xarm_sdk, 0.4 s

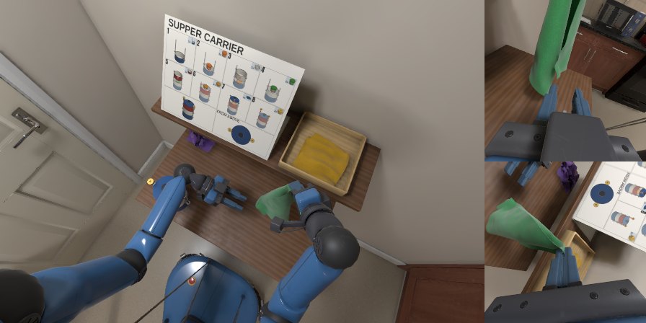R 531 -99 432, 58 43 -69, 38 60 70, 2. L 474 35 200, 7 -94 -33, -98 -13 14, 28. Base. Camera 293 -51 1037, 36 17 -92, 47 -88 2
right.set_servo_cartesian([531.1, -99.3, 432.3, 134.3, 10.5, 136.8])
right.set_gripper_position(16)
left.set_servo_cartesian([473.8, 34.8, 199.8, 156.8, -68.7, -60.8])
left.set_gripper_position(256)
base.move(0.0, 0.0, 0.0)

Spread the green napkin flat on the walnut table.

right.set_servo_cartesian([531.1, -99.3, 432.3, 134.3, 10.6, 136.8])
right.set_gripper_position(24)
base.move(0.1, 0.0, 0.0)
